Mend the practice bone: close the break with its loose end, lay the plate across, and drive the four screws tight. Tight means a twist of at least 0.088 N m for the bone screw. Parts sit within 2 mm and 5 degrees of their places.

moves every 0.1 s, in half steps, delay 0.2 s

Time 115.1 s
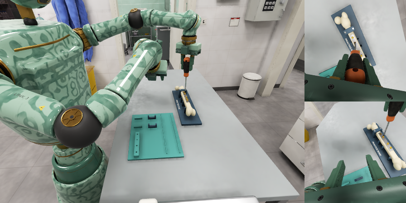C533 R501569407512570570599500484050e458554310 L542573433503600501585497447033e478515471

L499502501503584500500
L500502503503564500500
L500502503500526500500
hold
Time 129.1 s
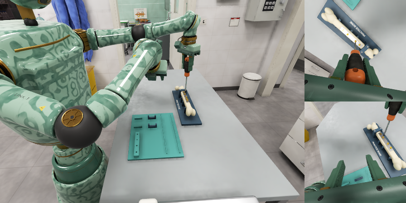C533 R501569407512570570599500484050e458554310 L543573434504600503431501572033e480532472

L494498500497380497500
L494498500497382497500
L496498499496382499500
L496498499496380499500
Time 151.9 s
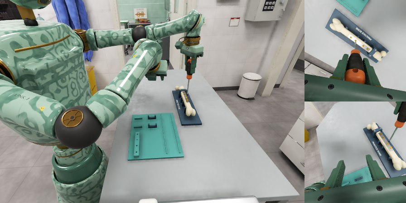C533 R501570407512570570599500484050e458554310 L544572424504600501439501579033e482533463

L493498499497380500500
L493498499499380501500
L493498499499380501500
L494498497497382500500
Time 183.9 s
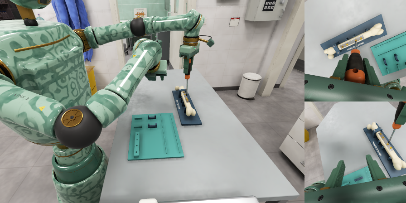C533 R501569407512570570599500484050e458554310 L541572423500600502458502409033e481523463

L501496473497386497500e499472477
L501498479499386499500
L502498486497384500500
L504500493496392499500e499492499
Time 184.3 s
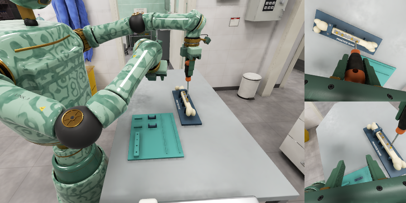C533 R501569407512570570599500484050e458554310 L541572417500600499540499408033e481518458

L503500497499434499500e501504501
L497504500500486500500
L497504503500546500500
L494506503500584500500
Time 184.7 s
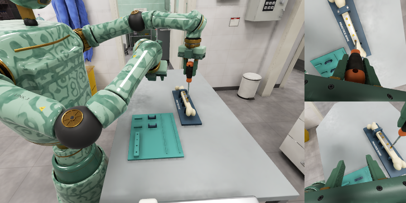C533 R501570407512571570599500484050e458554310 L542572415501600498585498448033e481518458

L496504504503566500500
hold
L500502500500504500500
hold
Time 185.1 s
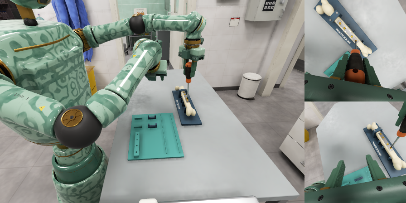C533 R501569407512571570599500484050e458554310 L541573416501600499556499417033e481521459

hold
L499502501501548499500
L497502506503598500500
L499502507503620500500
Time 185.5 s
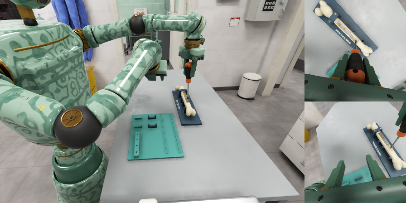C533 R501569407512571570599500484050e458554310 L541573416500600499552499415033e481521459

L500502508503622500500e503514503
L502502507503620500500
L503502506504620498500
L506502505504622498500
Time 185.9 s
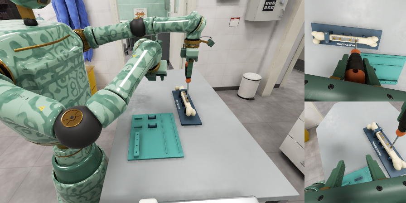C533 R501570407512571570599500484050e458554310 L541573417500600501468501405033e482525459

L506502505503622500500
L507502504503620500500
L507500501504620498500
L507500501504622498500
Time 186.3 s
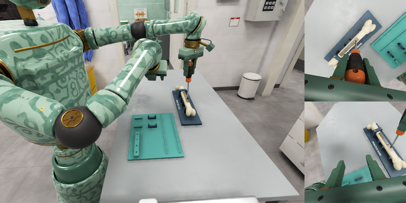C533 R501569407512571570599500484050e458554310 L542573418501600503406502465033e483529459

L508500500504616498500
L506498500504588498500
L503498500503558497500
L503498500501542499500
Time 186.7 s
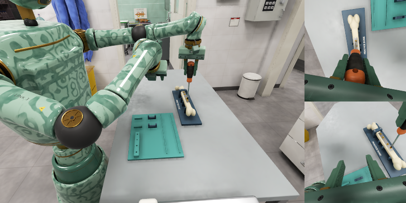C533 R501569407512571570599500484050e458554310 L543574418503600503412501548033e483534458

L503498500501540499500e499500501
L501498499503540497500
L501498499503544497500
L504498498503572497500
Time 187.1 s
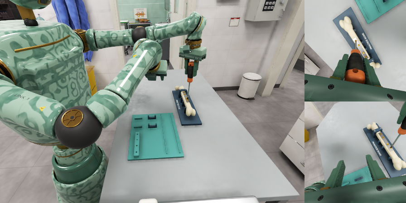C533 R501569407512570570599500484050e458554310 L544574418504600502433501574033e483534458

L504498496504602498500
L503498494504618498500
L500500494504620498500
L498498496504622498500
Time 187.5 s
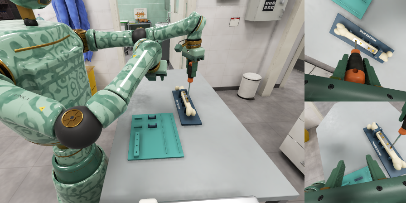C533 R501570407512571570599500484050e458554310 L544574417505600501486500599033e483537457

L498498496504612498500
L500492500504564498500
L501486501503508497500
L500488503500448497500
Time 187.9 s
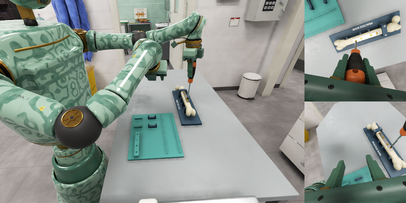C533 R501569407512570570599500484050e458554310 L544573415504600498563499577033e483540455

L499494504496404499500
L500498506496386499500
L499498507496382499500
L497498506496380499500
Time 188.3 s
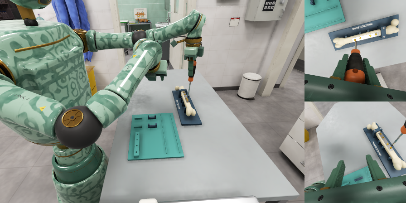C533 R501570407512570570599500484050e458554310 L544572417506600500523499597033e483537457

L495498506496380499500
L493498504496380502500
L493498504496380502500
L492498503497382500500
